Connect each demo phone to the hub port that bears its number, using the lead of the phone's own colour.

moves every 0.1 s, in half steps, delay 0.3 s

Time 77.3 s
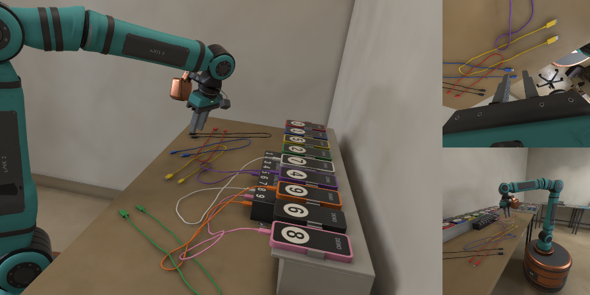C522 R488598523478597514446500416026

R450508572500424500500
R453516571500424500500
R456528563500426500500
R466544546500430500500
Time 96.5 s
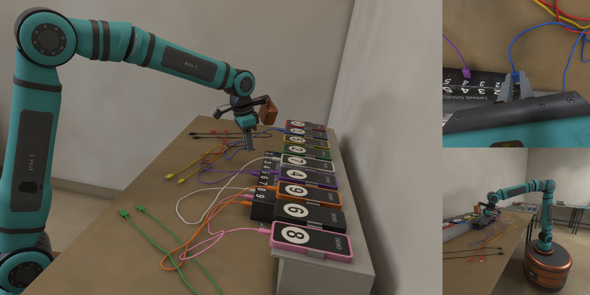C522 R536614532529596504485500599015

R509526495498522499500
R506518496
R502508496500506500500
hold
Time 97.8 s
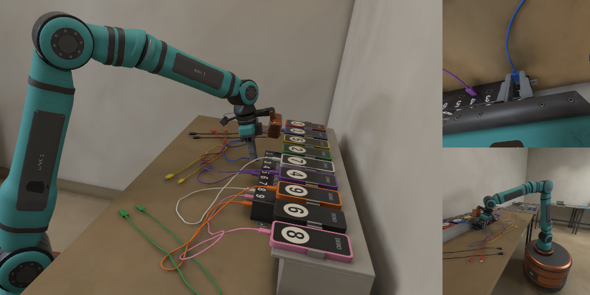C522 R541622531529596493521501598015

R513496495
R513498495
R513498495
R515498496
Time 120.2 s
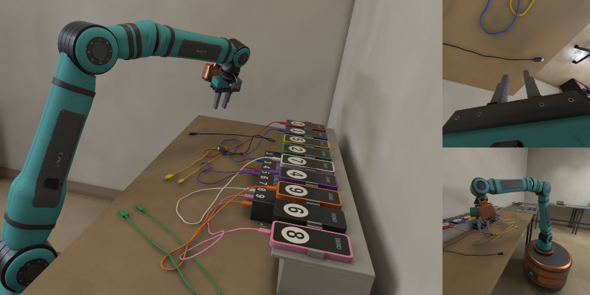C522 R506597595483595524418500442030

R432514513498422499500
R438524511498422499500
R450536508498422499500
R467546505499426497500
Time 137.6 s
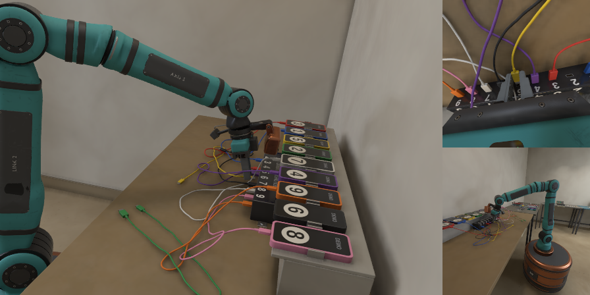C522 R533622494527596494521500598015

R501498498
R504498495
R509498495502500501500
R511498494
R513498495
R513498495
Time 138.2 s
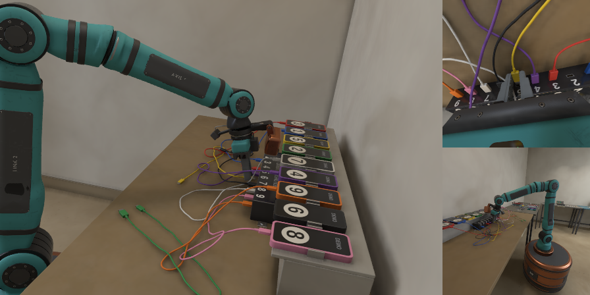C522 R533622494527596494521500598015

R512498497
R513498495
R516498494
R519498493
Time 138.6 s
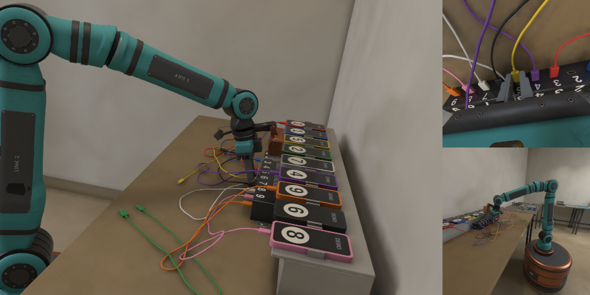C522 R535622493526596495521500598015

R518498495
hold
R511498496
hold
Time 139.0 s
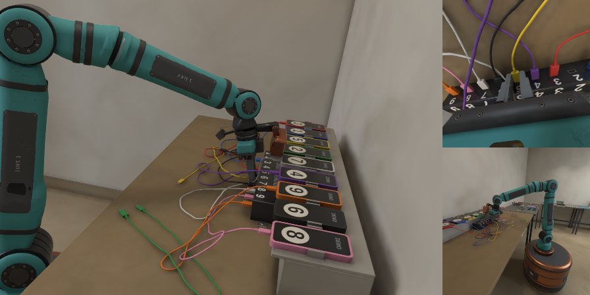C522 R536622493525597495521500598015

hold
R505498498
R501498498498500495510
hold
R499498497
hold
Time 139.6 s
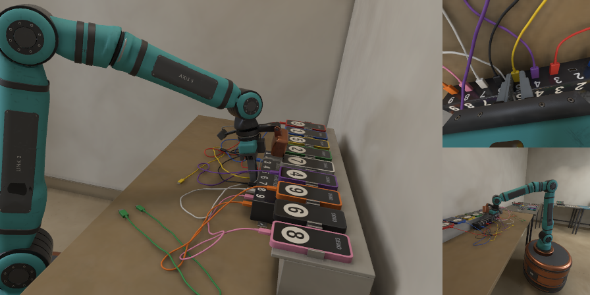C522 R537622493525597495521500598015

R496494498
R496480500500498500500
R494460499500494500500
R489436500500478500500
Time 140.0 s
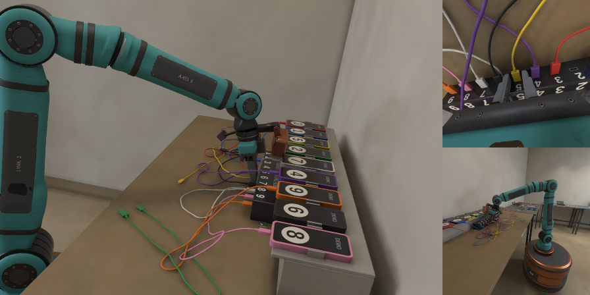C522 R538622492527596494521500598025

R482420496500462500500
R467412490500444500500
R453412479500432500500
R434426466502426501500
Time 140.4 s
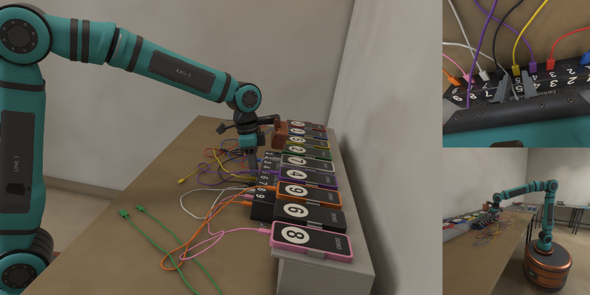C522 R537615492527596496513500599025

R420444453502424501500
R410466446500424500500
R406480442500422500500
R404492441500422500500
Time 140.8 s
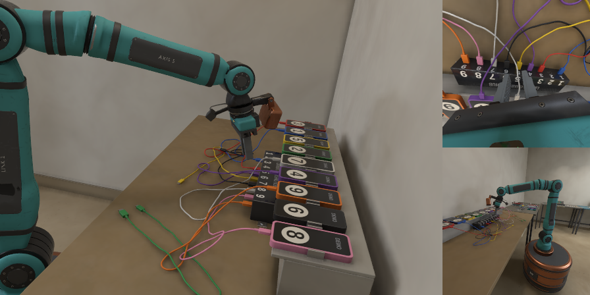C522 R528601489526596507474500596025

R405496439499422502500
R405498439499422502500
R405498439499422502500
R405498439500424500500
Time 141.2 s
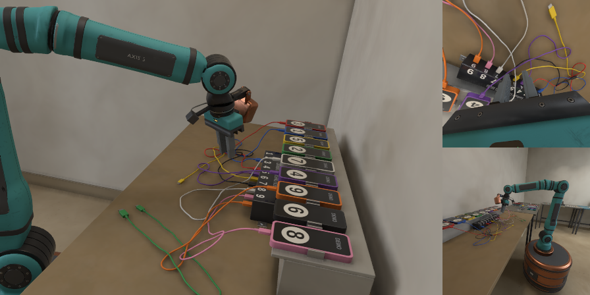C522 R512598478520596518433500574025

R403498438499424502500
R403498438499422502500
R403500438499422502500
R405500439497422501500
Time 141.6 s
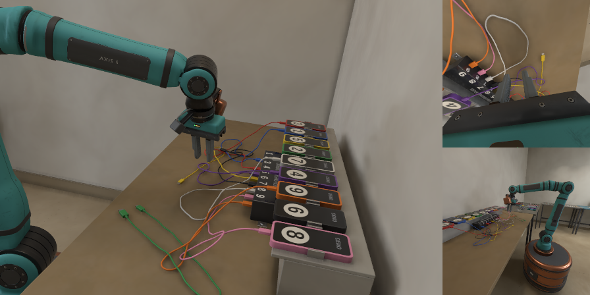C522 R496598468510596525407501536025

R404502441497422501500
R405508439497422501500
R408518441499424502500
R427538454499428502500
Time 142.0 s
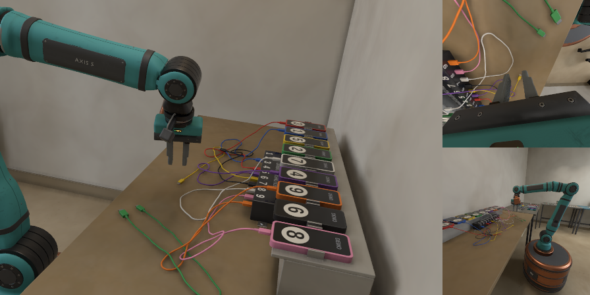C522 R479598457498596527400501490025

R449556468497434501500
R473566481497444501500
R488564492497452501500
R496552498497466501500
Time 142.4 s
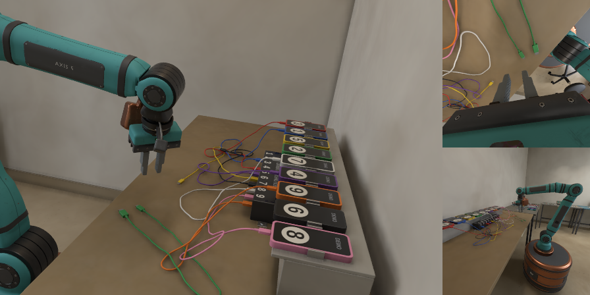C522 R465603448487596523415501448025

R498540499497478501500
R498524499
R498510499500496500500
hold
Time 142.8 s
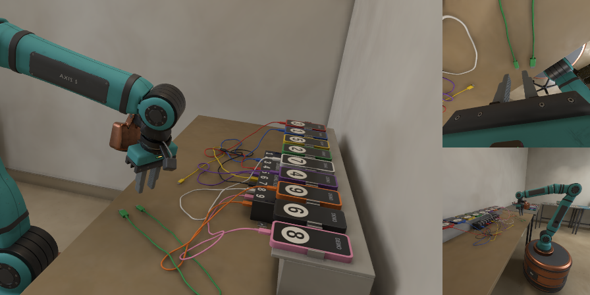C522 R463613447481597518432500427025

R498498499
hold
hold
hold
hold
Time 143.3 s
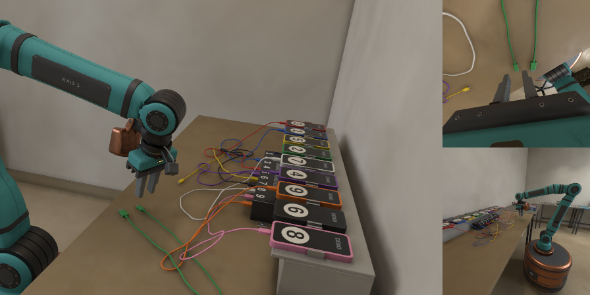C522 R463616446481597517434500425025

R499500502
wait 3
R495514502
R491532505
R488550508
R489556510
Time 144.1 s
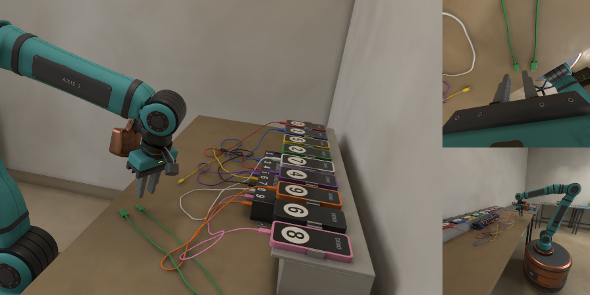C522 R463616447481597517434500425025

R490552508
R490540507
R492522503
R495508502
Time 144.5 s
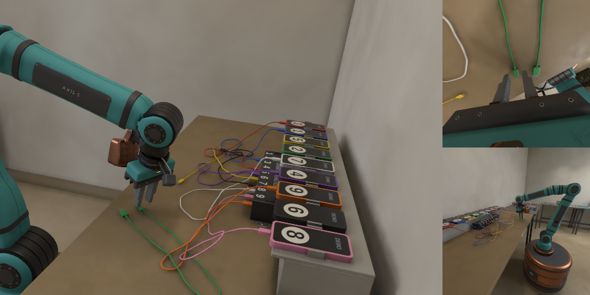C522 R462624448481597517434500425025

hold
R500498500500500500475
hold
hold
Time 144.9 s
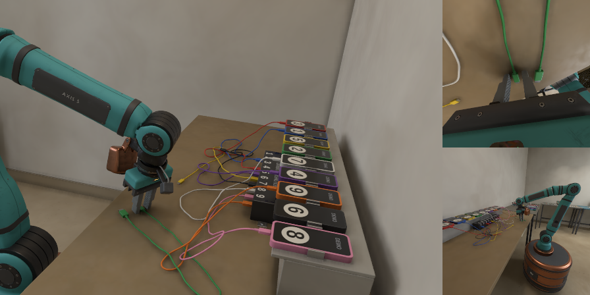C522 R461629449481597517434500425025

hold
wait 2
R497480501500502500500
R497460501500506500500
R497432501500520500500
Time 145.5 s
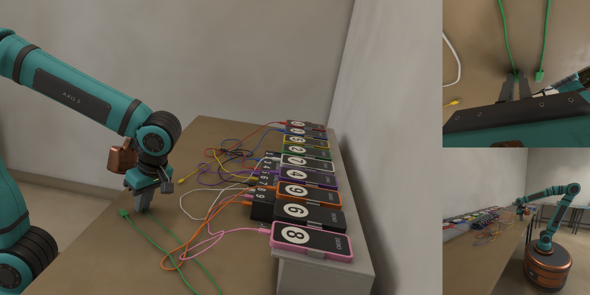C522 R461629449481597517434500425011

R502412501500536500500
R509392509500556500500
R520384518500568500500
R543392537500574500500
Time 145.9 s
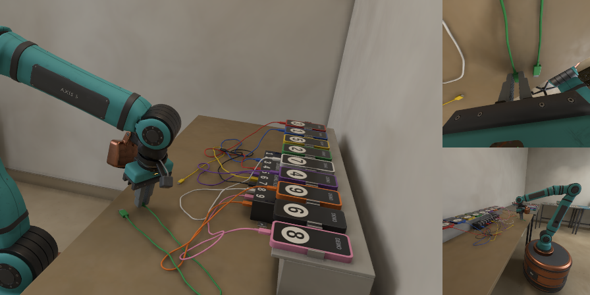C522 R461623449481597518431500428011

R565412556502576501500
R586442572503578499500
R597470581503578499500
R602488586501578498500
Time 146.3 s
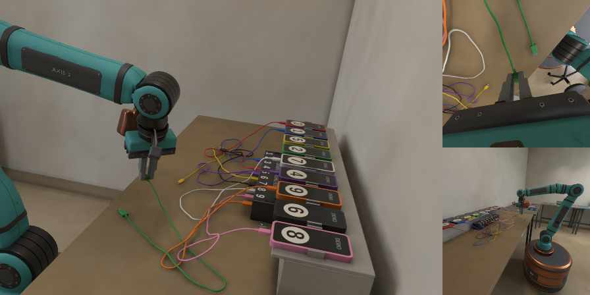C522 R464604451489597523409500458011

R604496586501578498500
R605498587501578498500
R605500589502578496500
R605498589502578496500
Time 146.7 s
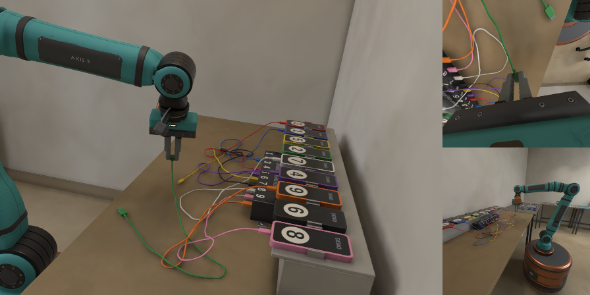C522 R480597464500597526400499503011

R605500589502578496500
R605500589502578496500
R605500589501578498500
R603500588501578498500
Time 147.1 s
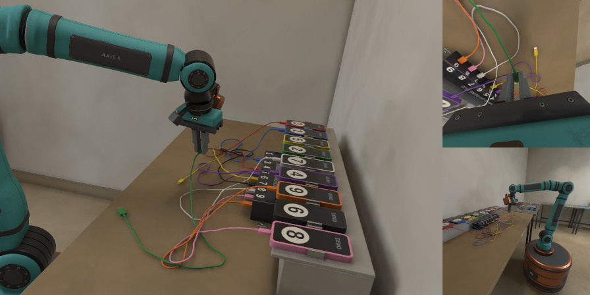C522 R498597479512597522412500548011

R605500587501578498500
R606502585501578498500
R605502583501578498500
R601506572501574498500
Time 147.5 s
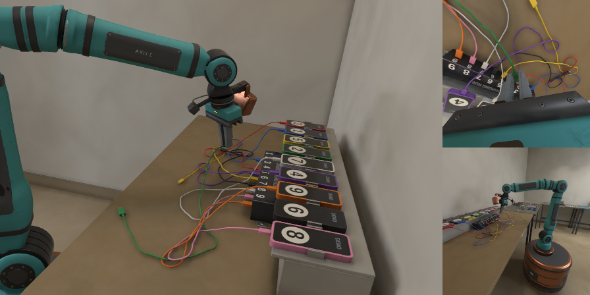C522 R516597495521597514444500583011

R596512559499568497500
R586518537499556497500
R574522520501544498500
R556520503501530498500
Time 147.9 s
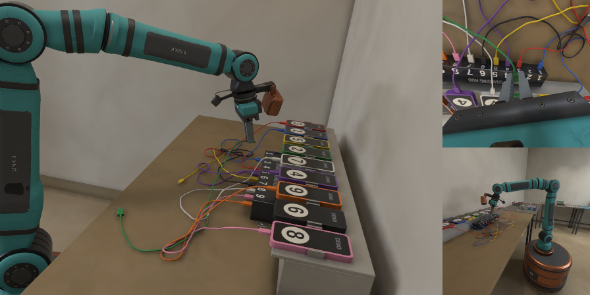C522 R534598509525597503488500599011

R537516495501518498500
R520510494
R509504495500504500500
hold
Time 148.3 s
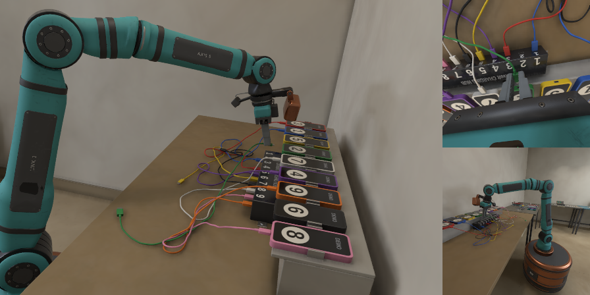C522 R548601514526596496517500599011

hold
hold
hold
hold
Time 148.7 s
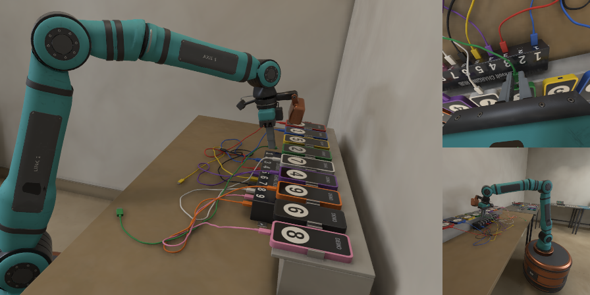C522 R551603514526596495521500598011

R496496498
hold
hold
R499496497
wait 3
R499496497
R504496495
R509496495
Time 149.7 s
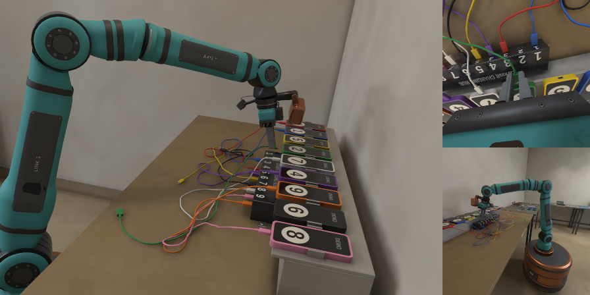C522 R551603514526596494521500598011

R511498494
R511498496
R509496495
R509496495
R511496494
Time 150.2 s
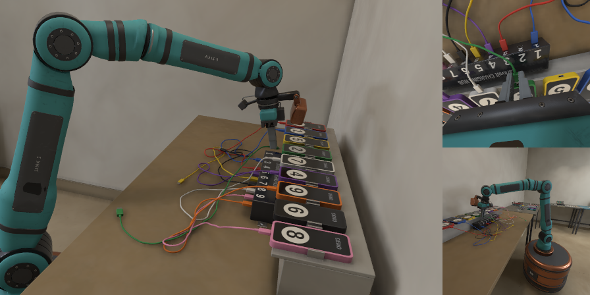C522 R553603513526596494521500598011

R513496495
R516496494
R516498494500500496500
hold
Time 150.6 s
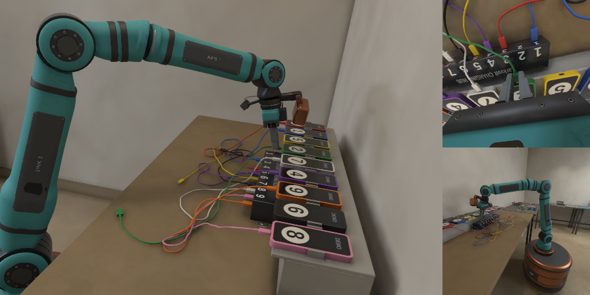C522 R554603513525597495521500598011

hold
hold
R503498497
R499498497500500496510
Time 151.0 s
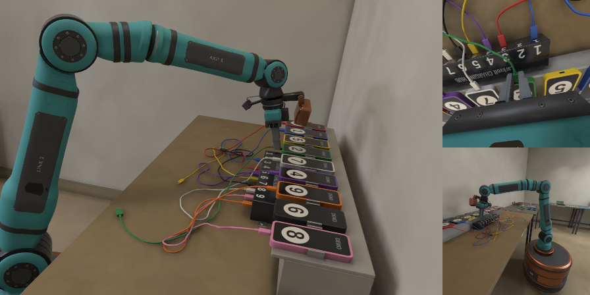C522 R555603513525597495521500598011

R497498497
hold
hold
R494492499
R492480499500498500500
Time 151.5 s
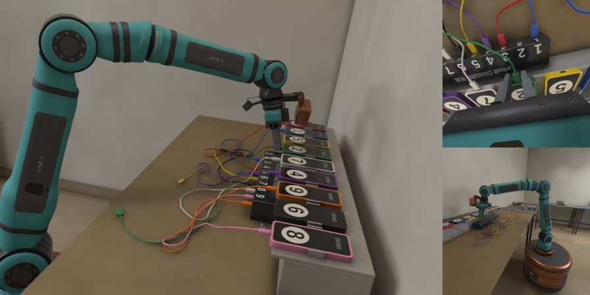C522 R556603513526596495521500598021

R484466497500494500500
R464458484500486500500
R442458467500474500509
R420468448500460500500
